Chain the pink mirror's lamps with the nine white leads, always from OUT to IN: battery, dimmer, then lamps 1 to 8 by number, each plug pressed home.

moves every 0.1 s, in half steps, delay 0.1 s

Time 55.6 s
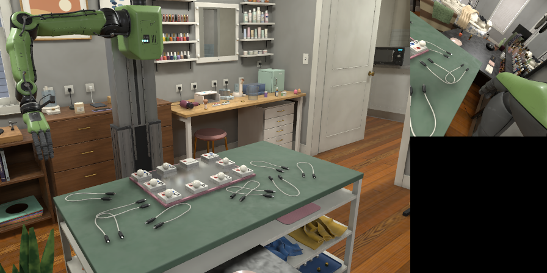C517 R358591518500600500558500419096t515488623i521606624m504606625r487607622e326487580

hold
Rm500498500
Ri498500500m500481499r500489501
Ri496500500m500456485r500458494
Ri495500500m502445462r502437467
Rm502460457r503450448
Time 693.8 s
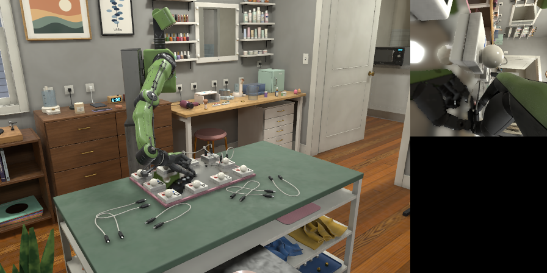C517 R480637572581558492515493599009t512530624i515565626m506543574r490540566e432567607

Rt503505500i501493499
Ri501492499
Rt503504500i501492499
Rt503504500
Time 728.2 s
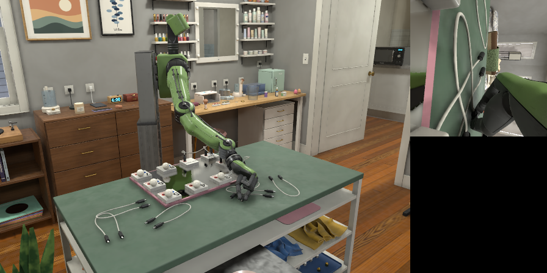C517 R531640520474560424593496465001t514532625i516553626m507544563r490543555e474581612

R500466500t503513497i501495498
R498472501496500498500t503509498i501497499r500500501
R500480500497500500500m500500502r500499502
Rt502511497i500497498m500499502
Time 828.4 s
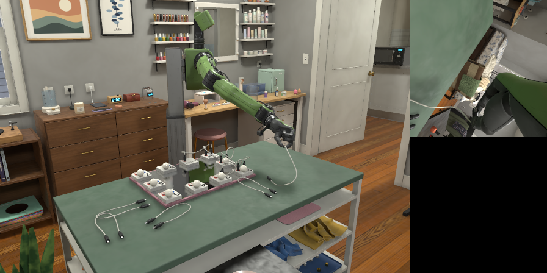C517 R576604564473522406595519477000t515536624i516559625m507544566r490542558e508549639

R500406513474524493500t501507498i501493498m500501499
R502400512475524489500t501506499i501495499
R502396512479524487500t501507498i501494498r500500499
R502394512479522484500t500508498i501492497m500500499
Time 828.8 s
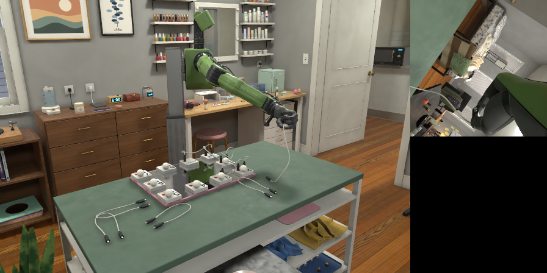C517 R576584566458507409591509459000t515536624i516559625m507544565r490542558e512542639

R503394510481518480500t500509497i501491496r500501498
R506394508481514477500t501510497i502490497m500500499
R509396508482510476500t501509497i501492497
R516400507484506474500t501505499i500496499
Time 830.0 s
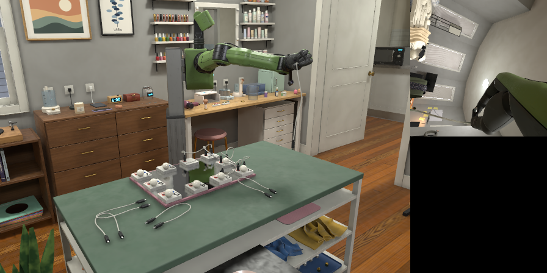C517 R590524570458507409578453460001t515536624i516559625m507545565r490542558e519518642

R540444514497478484500
R533452512497482487500
R527460511497484490500
R522468508498488491500
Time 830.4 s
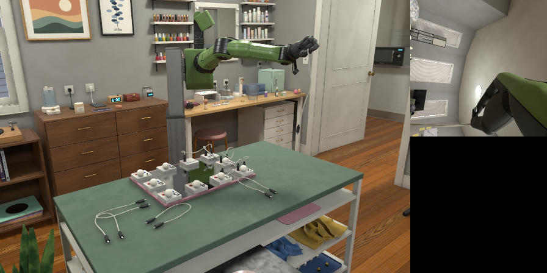C517 R598513573473509404577443473001t515536624i516559625m507545565r490542558e520512644

R516476507499490493500
R509484505
hold
R503498500
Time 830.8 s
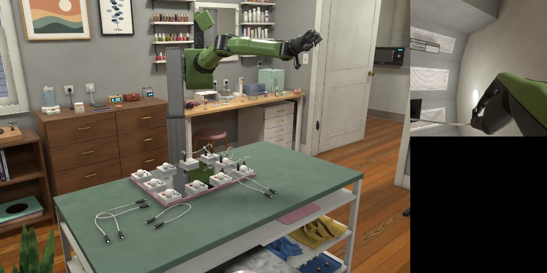C517 R602508574480509402576439479001t515536624i516559625m507545565r490542558e520510645

hold
hold
hold
hold
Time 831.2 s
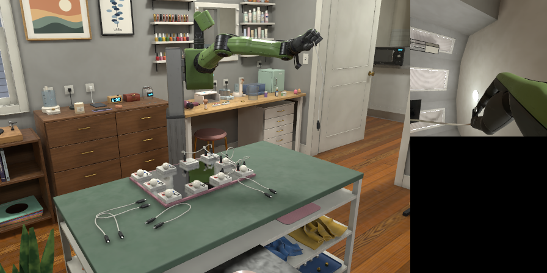C517 R602507574480509402576439479001t515536624i516559625m507545565r490542558e521509645

hold
hold
R498506501e499508498
R498518501e499520498
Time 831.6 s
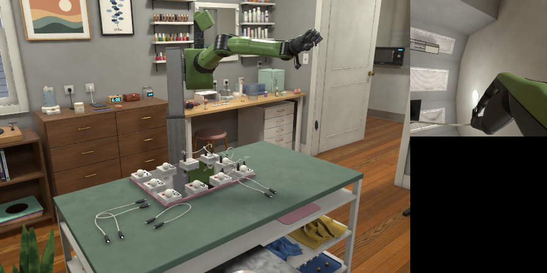C517 R602507574480509402576439479001t515536624i516559625m507545565r490542558e521509645

R500534500e500534500
R500546500e500542500
R501556502e503548500
R501554502e502548499
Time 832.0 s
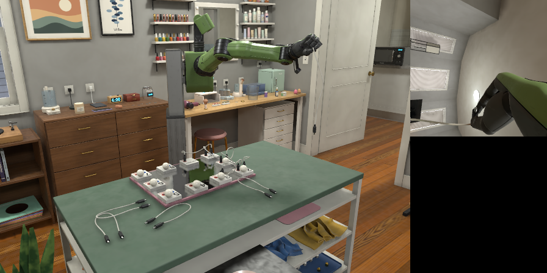C517 R602514574480509402576439479001t515536624i516559625m507545565r490542558e521515645

R500548500e500548500
R498544501e499548498
R498546501e499548498
R498548501e500548500
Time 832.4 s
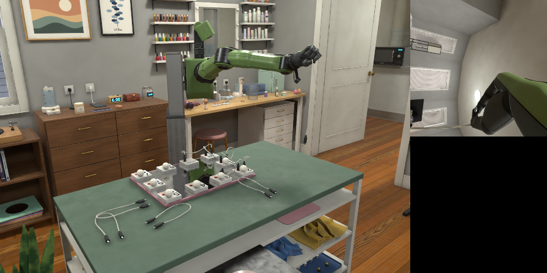C517 R602524574480509402576439479001t515536624i516559625m507545565r490542558e521525645

R500548500e500548500
R500548500e500548500
R500546500e500548500
R498544501e499546498
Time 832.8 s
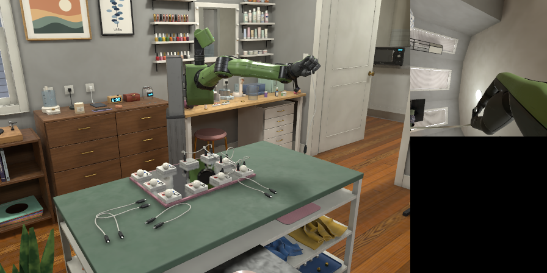C517 R602535574480509402576439479001t515536624i516559625m507545565r490542558e521535645

R498536501e497544500
R498524501e497534500
hold
R501500502
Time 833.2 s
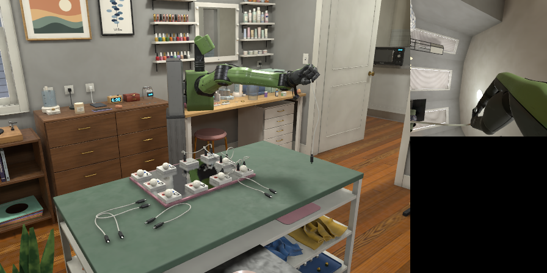C517 R602542574480509402576439479001t515536624i516559625m507545565r490542558e521544645

hold
hold
hold
hold
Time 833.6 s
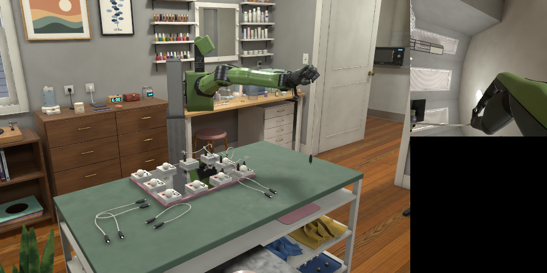C517 R602542574480509402576439479001t515536624i516559625m507545565r490542558e521544645

hold
hold
hold
hold
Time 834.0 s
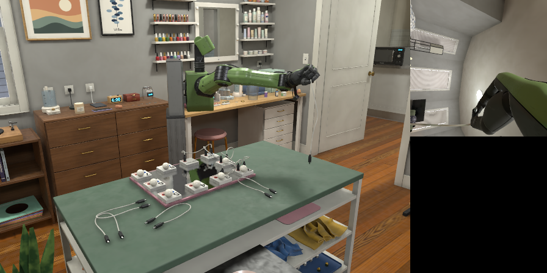C517 R602542574480509402576439479001t515536624i516559625m507545565r490542558e521544645

hold
hold
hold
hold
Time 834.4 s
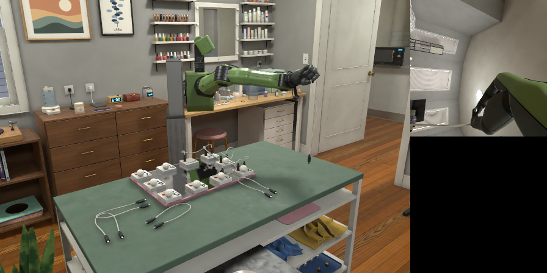C517 R602542574480509402576439479001t515536624i516559625m507545565r490542558e521544645

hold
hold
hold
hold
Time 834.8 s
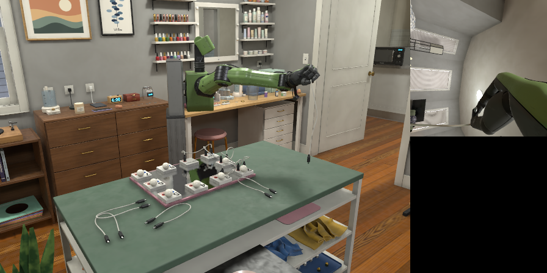C517 R602542574480509402576439479001t515536624i516559625m507545565r490542558e521544645

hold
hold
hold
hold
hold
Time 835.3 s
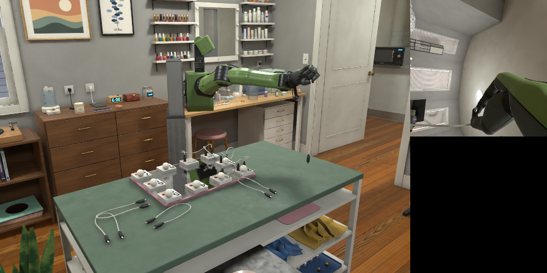C517 R602542574480509402576439479001t515536624i516559625m507545565r490542558e521544645

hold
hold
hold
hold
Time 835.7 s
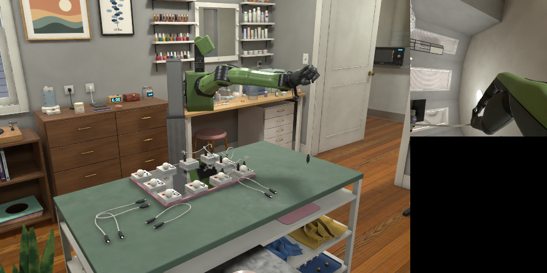C517 R602542574480509402576439479001t515536624i516559625m507545565r490542558e521544645

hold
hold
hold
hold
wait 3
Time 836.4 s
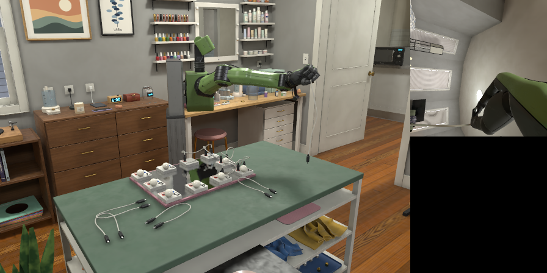C517 R602542574480509402576439479001t515536624i516559625m507545565r490542558e521544645

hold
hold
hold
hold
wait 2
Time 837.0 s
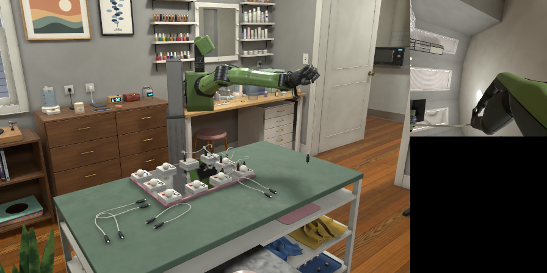C517 R602542574480509402576439479001t515536624i516559625m507545565r490542558e521544645

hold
Rt500505499i501495499
hold
hold
hold
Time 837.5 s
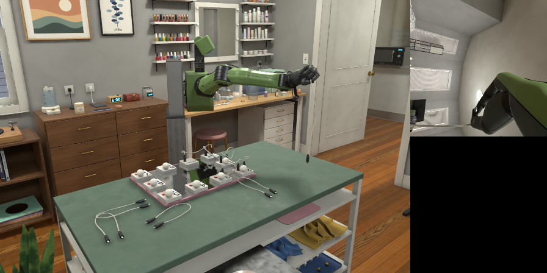C517 R602542574480509402576439479001t515536624i516559625m507545565r490542558e521544645

hold
R497512503501500502500
R497526505503502503500
R495546507504504505500
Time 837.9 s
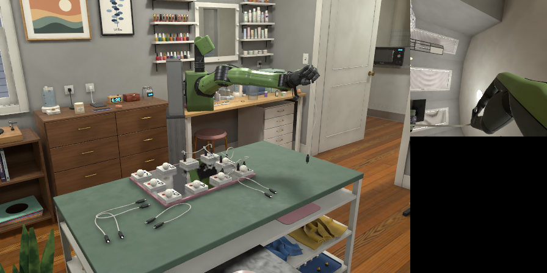C517 R602543574480509402576439479000t514536624i516559625m507545566r490542558e521545645

R493560511506506508500
R491580520509506511500
R490594529509504514500
R492600540510504515500
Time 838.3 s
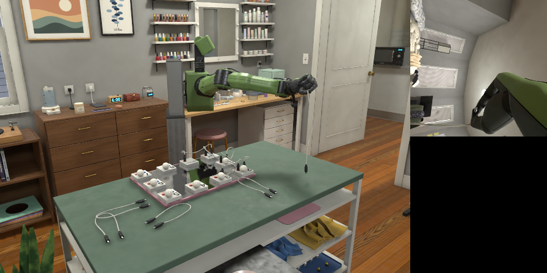C517 R601555577477512404579444474000t514536624i516559625m507545566r490542558e520549643

R492596550510500515500
R491592562510498515500t500506498
R491584567508496516500i501494498
R490578576508494516500t501508498i501492498
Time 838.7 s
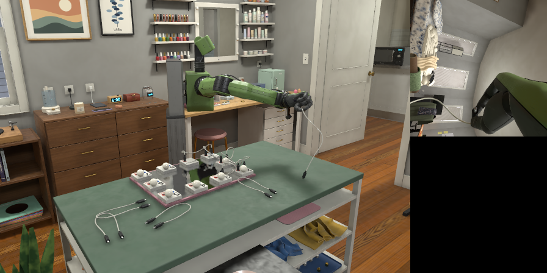C517 R599575586475516405584455470000t514536624i516559625m507545566r490542558e519556642

R490574581508492516500t501509497i501491497m500500499r500500499
R489570584510488515500t501510497i501490497m500500498r500501498
R486568584510486515500t501511496i502489496
R482566585511486517500t501512496i502488496m500500498
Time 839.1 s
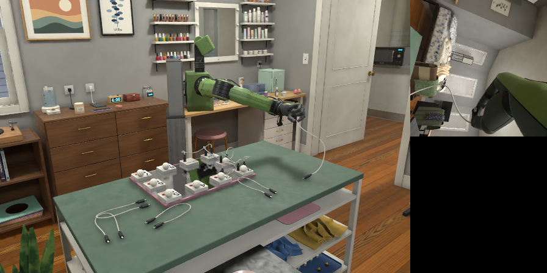C517 R598591603479519404590466473000t514537624i516558625m507545565r490542557e519561641

R479566585513484515500
R478566586514482514500r500500499
R476564584516480516500t502512496
R478564583518478516500
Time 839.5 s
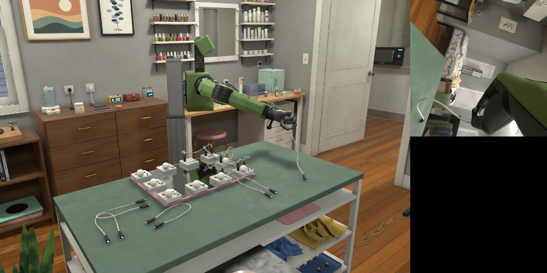C517 R595605620488526404596478482000t514537624i516558625m507545563r490543556e517566640

R480566582521478513500
R480570579525476511500
R482576575526476510500t502511496i502490496
R484580562527478511500t502512496i502488496
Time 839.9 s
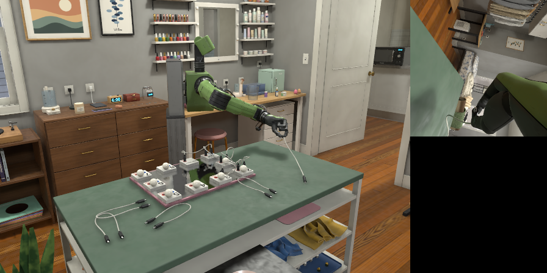C517 R591619637500538408599489496000t514537624i516558625m507545563r490543556e514573639

R485580551527482511500
R488570539525486508500t501510497i501490497
R490550526519490505500t502511497i502489496
R494528515t501510497i502490496
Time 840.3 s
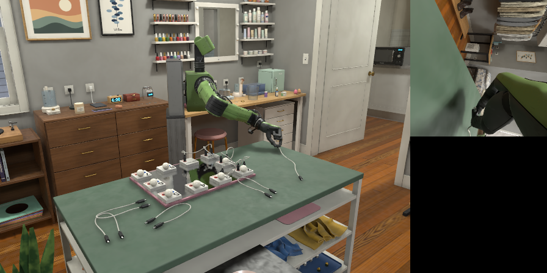C517 R588635649509555417600496508000t514537624i516558625m507545563r490543556e511579639

Rt501506498i501494498
Rt501505498i500496498m500500501r500500501
R500502500m500500502r500499502
hold
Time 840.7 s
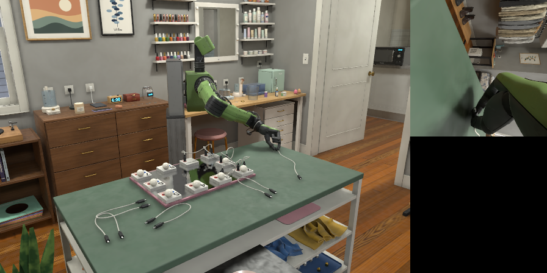C517 R588639651510559420599496510000t514536624i516558625m507545563r490543556e510580639

R501500502500500500500i501495499m500500502r500499502
hold
Rt501504499i501496499
Rt500501500i500498499m500500499r500500499
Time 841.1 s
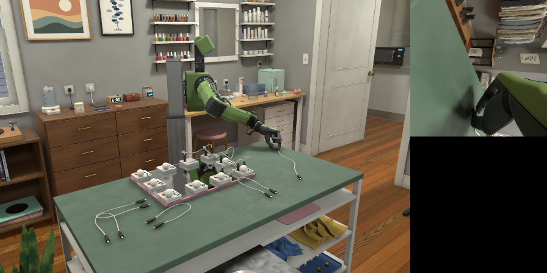C517 R588639651510559420599496510000t515537624i516559625m507545565r490542558e510581639

Rt500499500i500501499
Rt500498500i500502500
Rt500497500i499504500
Rt500496500i499505500
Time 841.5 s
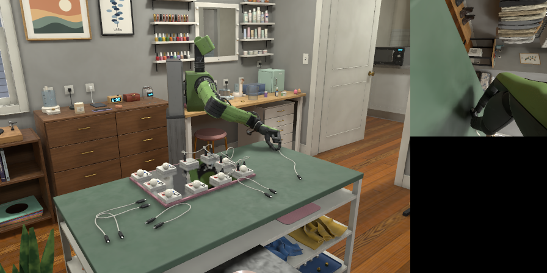C517 R588639651510559420599496510002t515535624i516560625m507545564r490542557e510581639

Rt500494500m500501503r500499504
Rm499500504r500499505
R500498500m499500505r500499506
R499488506499500498500m499501504r500500505
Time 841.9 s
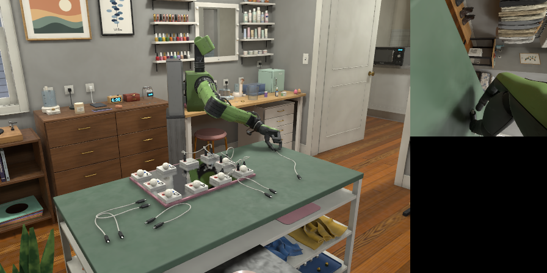C517 R588639651510559420599496510011t514529624i515565625m507545567r490541561e510581639

R497476513497500497500i500500501m500498504r500500503
R496460524496500495500m500499504r500500502
R497448528495498494500m500499504
R517438502486500493500
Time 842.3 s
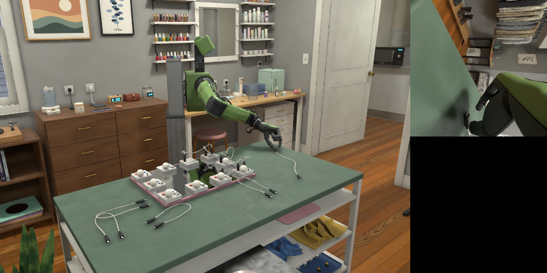C517 R587634653511557419599495510011t514528624i515566626m506543572r490540565e510581639

R536428465478504492500
R549424444474508490500
R548420439474508490500
R547422438475508492500
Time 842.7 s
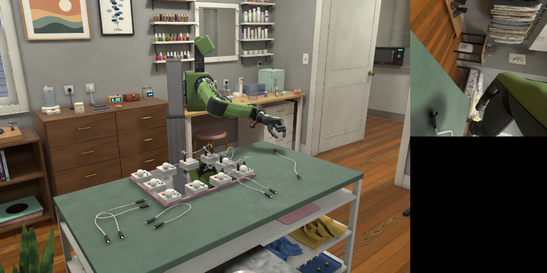C517 R593620648512546412599490509011t514528624i515566626m506543574r490540566e512579639

R545428432478508495500
R543446420482510497500
R540466407486510499500
R538482398490508500500
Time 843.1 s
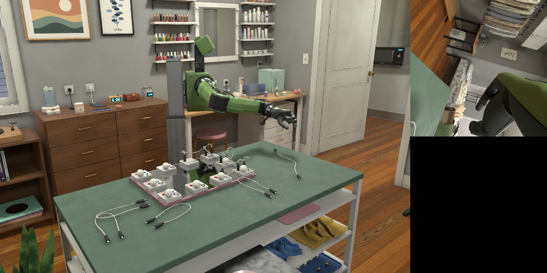C517 R602606634508532405599488504011t514528624i515566626m506543574r490540566e514575639

R534492397493506501500
R531500394496504501500
R527500392
R526500393500498500500
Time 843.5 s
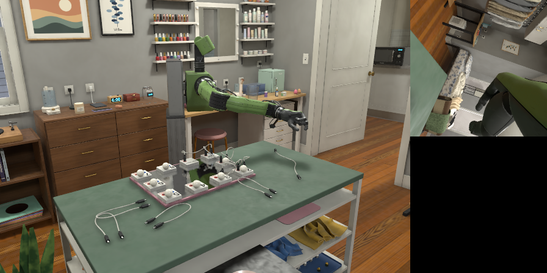C517 R609603612503526404599489500011t514528624i515565626m506543574r490540566e514573639

R523498393502494499500
R518496397503490497500e503486500
R512496402503488497500e506472501
R507494411504486499500e503488500
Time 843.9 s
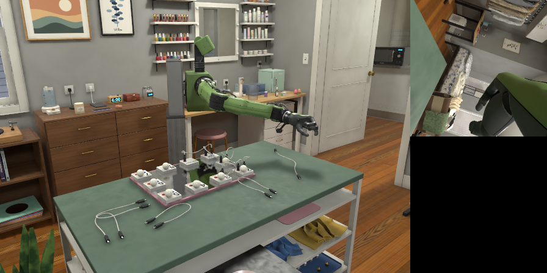C517 R613603590506527404599488502011t514528624i515565626m506543574r490540566e514573639

R502496421506484498500e497512500
R497496437507486496500
R497498456505488496500
R498498478
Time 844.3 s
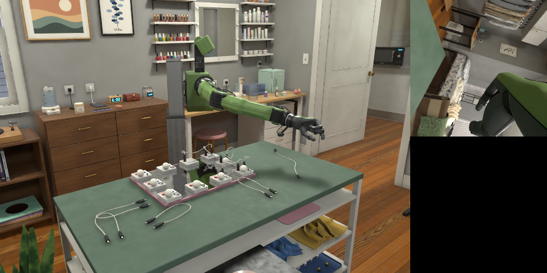C517 R613602573515530406598486512011t514528624i515565626m506543574r490540566e515572639

hold
hold
hold
hold
R500498500
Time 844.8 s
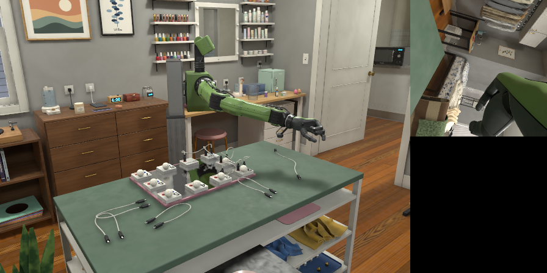C517 R613602570518531407598485514011t514528624i515565626m506543574r490540566e514574639

R500488500e500486500
R500472500e500470500
R500456503e503452500
R500452503e500450500
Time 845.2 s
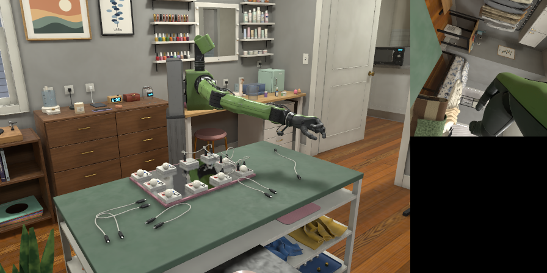C517 R613599570518531407598485514011t514528624i515565626m506543574r490540566e514571639

R498456501e500458500
R500472500e497476500
Re496490501
R500500500
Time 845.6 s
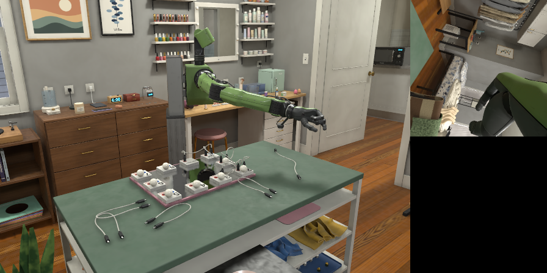C517 R613591570518531407598485514011t514528624i515565626m506543574r490540566e514563639

hold
hold
hold
B500500493
B500500481
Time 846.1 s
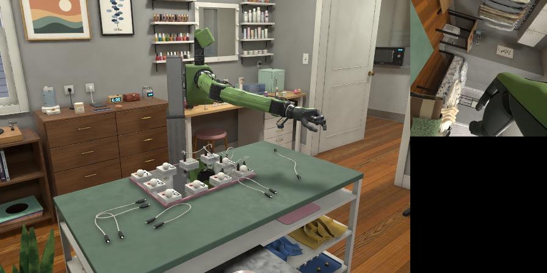C517 R613591570518531407598485514011t514528624i515565626m506543574r490540566e514563639

B500500472
R496498498 B500500476
B504500487
R503498503 B515500490
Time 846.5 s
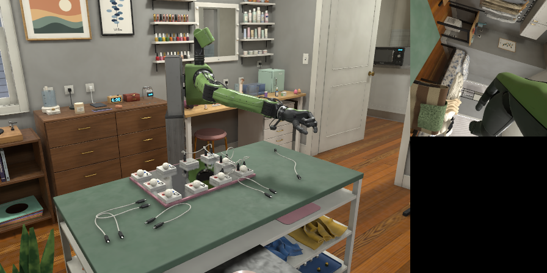C517 R600591562512531406599485508011t514528624i515565626m506543574r490540566e507563637

B531500486
R508504501 B542499481
B543500481
B533500486
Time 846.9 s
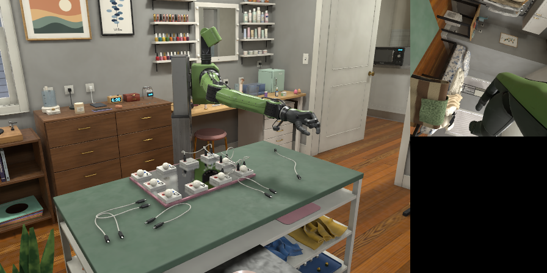C517 R602591556507531405599485503011t514528624i515565626m506543574r490540566e511564636

B517500493
hold
hold
hold
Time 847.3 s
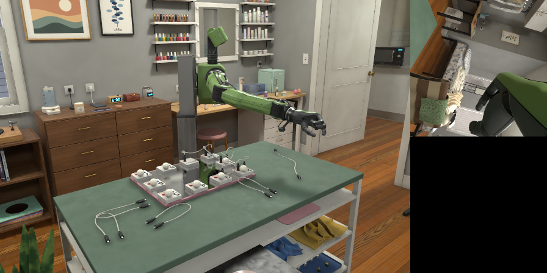C517 R606591554506531405599485501011t514528624i515565626m506543574r490540566e517564635

hold
hold
hold
hold
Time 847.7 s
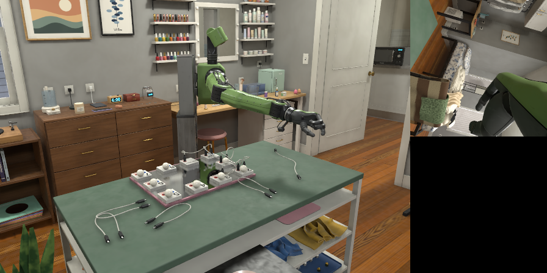C517 R605591554506531405599485501011t514528624i515565626m506543574r490540566e516564635

hold
hold
R494534508505502503500
R486568517512504508500
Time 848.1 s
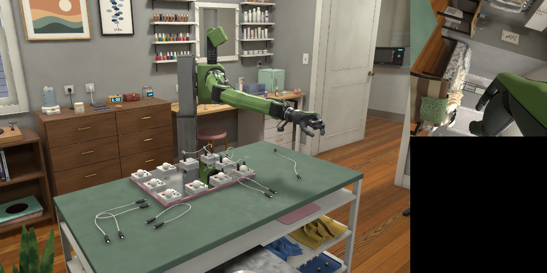C517 R605591554506531405599485501011t514528624i515565626m506543574r490540566e516564635

R479588522515502508500
R477588522516502507500
R474592525518500506500
R474588525518500506500
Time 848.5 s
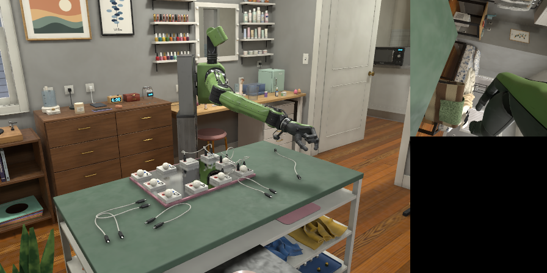C517 R600609558502541409600491498011t514528624i515565626m506543574r490540566e515565636

R474582525517500504500
R475570520515500506500
R480552517513500503500
R487530513508500501500
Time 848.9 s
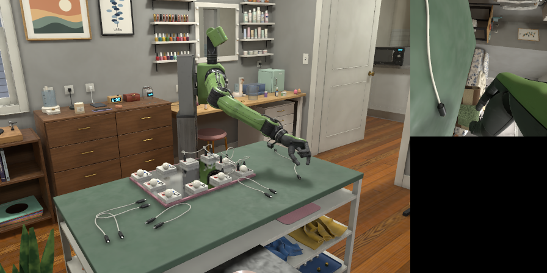C517 R595626563501551414600494497011t514528624i515565626m506543574r490540566e513569636

R494514508e497498500
R497504503501500502500
hold
hold
